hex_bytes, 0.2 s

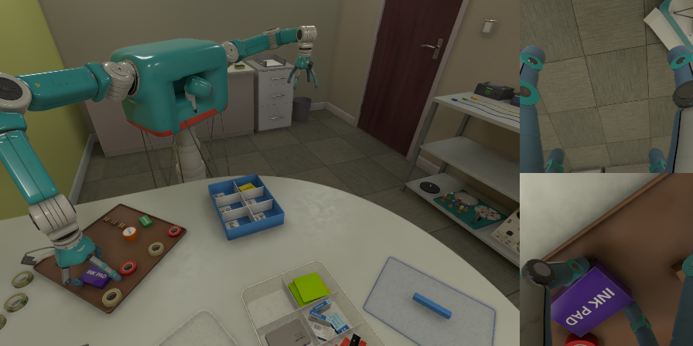R -458 623 439, 0 100 0, 25 0 97, 47, tips 0 -29 123, 93 0 111, 0 31 123, -96 0 109. L 205 369 1311, 0 100 0, -57 0 -82, 126, tips 0 73 123, 73 0 123, 0 -73 123, -73 0 123. Base. Camera 645, 0 56 83, 100 0 0

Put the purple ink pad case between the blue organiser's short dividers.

7FE8027B4800800800C1D8008357EA7BA8008368007B17E582680081F800800800800800800000800800800800800800800800800800800800800800800
